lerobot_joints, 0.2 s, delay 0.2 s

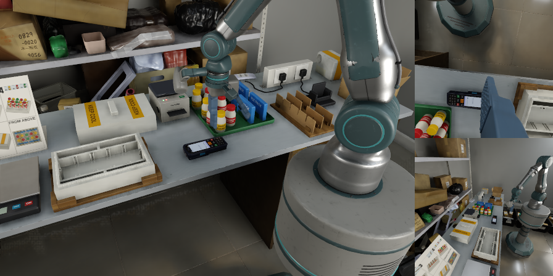R joints -45 15 129 0 36 45, 313 278 262, 0 0 -100, 0 100 0, 90. Torso joints 241. Base. Camera -475 515 790, 79 -21 -58, -25 -97 1
{"j1.pos": -44.6, "j2.pos": 15.2, "j3.pos": 128.6, "j4.pos": 0.0, "j5.pos": 36.2, "j6.pos": 44.5, "grip.pos": 100, "t1.pos": 241.3, "forward.pos": 0.0, "left.pos": 0.0, "turn_left.pos": 0.0}

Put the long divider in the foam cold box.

{"j1.pos": -44.6, "j2.pos": 15.3, "j3.pos": 128.5, "j4.pos": 0.0, "j5.pos": 36.3, "j6.pos": 44.6, "grip.pos": 100, "t1.pos": 241.3, "forward.pos": 64.2, "left.pos": 64.1, "turn_left.pos": 0.0}
